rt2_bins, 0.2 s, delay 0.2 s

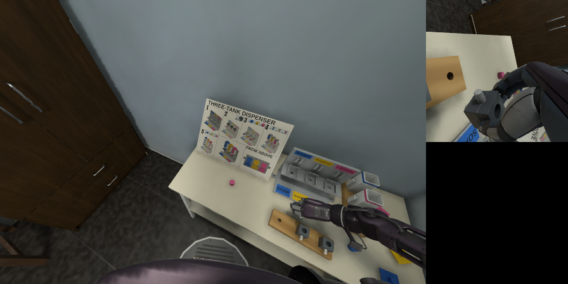R 319 -305 117, 46 5 -89, -2 100 5, 30, tips 13 18 104, 20 61 105, 5 60 105, -8 35 48, -18 34 43. Base. Head 7 52. Camera 124 5 730, 61 7 -79, 12 -99 0

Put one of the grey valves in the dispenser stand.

0 145 99 135 124 123 107 207 128 128 128 128 128 128 128 128 128 128 128 128 128 128 128 128 128 128 128 128
